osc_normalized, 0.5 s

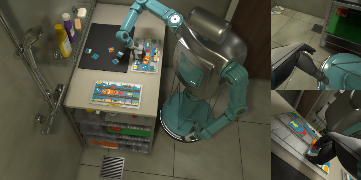R 260 -392 842, 0 0 -100, -74 67 0, 36, tips 15 21 124, 21 72 125, 4 72 125. L 213 190 472, -42 -51 -75, -87 -3 50, 96, tips 15 12 123, 21 -106 124, 4 -106 125. Base. Camera 954 572 2219, -31 -44 -84, -82 57 0

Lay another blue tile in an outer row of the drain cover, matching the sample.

[0.000, 0.003, -0.113, 0.000, 0.000, 0.000, 0.57, 0.000, 0.000, 0.000, 0.000, 0.000, 0.000, 0.000, 0.000, 0.000, 0.000, 0.000, 0.000, 0.000, 0.000, 0.000, -1.00, 0.000, 0.000, 0.000, 0.000, 0.000, 0.000, 0.000, 0.000, 0.000, 0.000, 0.000, 0.000]
